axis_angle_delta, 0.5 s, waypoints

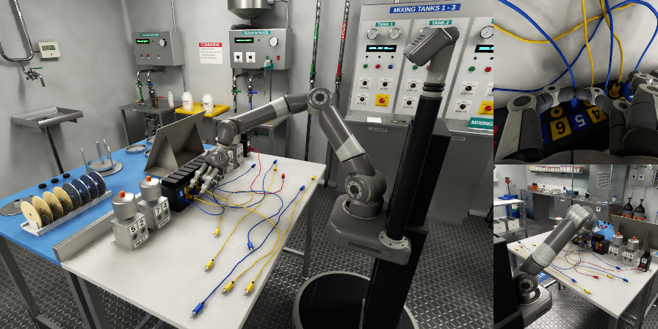R 690 156 51, 19 37 -91, 1 93 38, 0, tips 0 -15 158, 30 101 174, 0 8 161, -30 100 174. Base. Camera 48 1048 668, 41 -81 -42, -90 -45 -2

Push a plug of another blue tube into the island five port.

position: 0.1 -0.1 0.1; rotation: 1.00 -0.03 0.01 19.9; thumb: 0.0 0.5 -0.3; index: 0.0 -0.5 0.2; middle: 0.0 -0.8 -0.5; ring: 0.0 -0.4 0.2
base: 0.0 0.0 0.0
